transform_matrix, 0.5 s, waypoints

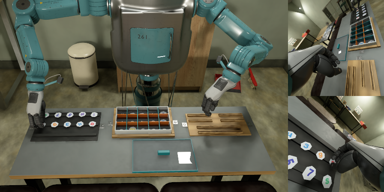R 492 -459 20, 1 -1 -100, 99 -14 2, 9, tips 16 37 123, 24 60 124, 6 62 124. L 528 202 118, 0 0 -100, -64 77 0, 12, tips 13 -33 124, 21 -61 125, 4 -61 125. Base. Camera 1209 -75 784, -75 3 -66, 3 100 1
right matrix: 0.137 0.990 0.015 0.492 0.991 -0.137 -0.007 -0.459 -0.005 0.016 -1.000 0.020; gripper: 0.009; thumb: 0.016 0.037 0.123; index: 0.024 0.060 0.124; middle: 0.006 0.062 0.124
left matrix: -0.766 -0.643 0.000 0.528 -0.643 0.766 -0.004 0.202 0.003 -0.003 -1.000 0.118; gripper: 0.012; thumb: 0.013 -0.033 0.124; index: 0.021 -0.061 0.125; middle: 0.004 -0.061 0.125
base: 0.000 0.000 0.000

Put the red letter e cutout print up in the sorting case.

right matrix: 0.137 0.990 0.013 0.492 0.991 -0.137 -0.007 -0.460 -0.005 0.014 -1.000 0.028; gripper: 0.000; thumb: 0.017 0.045 0.120; index: 0.023 0.058 0.124; middle: 0.006 0.058 0.122
left gripper: 0.013; middle: 0.004 -0.061 0.126
